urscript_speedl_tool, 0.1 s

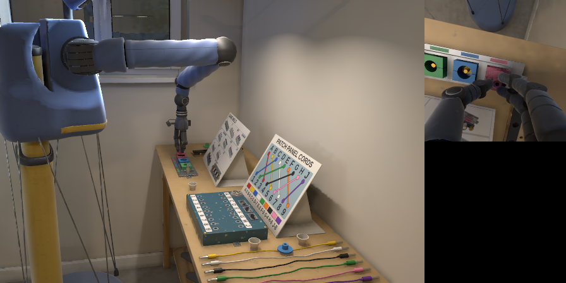R -154 628 2085, -1 100 1, -36 -1 93, 7, tips 0 -15 176, 15 15 178, -15 14 178. Base. Camera 1566, 1 27 96, 100 -2 0

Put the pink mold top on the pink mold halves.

speedl(in_tool([-0.001, 0.000, 0.009, -0.04, -0.01, 0.00]), a=5)
rq_move(255)
set_thumb([0.000, 0.000, 0.000])
set_index([0.000, 0.000, 0.000])
set_middle([0.000, 0.000, 0.000])
set_base([0.000, 0.000, 0.00])
